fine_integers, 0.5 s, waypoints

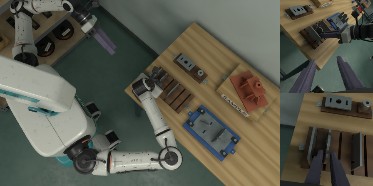R 511 -105 70, 49 9 -87, 17 -98 0, 18. L 400 121 225, 19 -78 -60, -42 -62 66, 53. Base. Camera 225 -338 1155, 16 22 -96, 81 -59 0
51085,-10483,6952,-29837,-2613,-7915,1783,40014,12139,22540,22196,-3962,4541,5293,0,0,0

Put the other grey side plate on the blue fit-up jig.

51919,-10342,5548,-29804,-2615,-7964,0,40005,12132,22549,22175,-3961,4547,5293,-21,-1,1
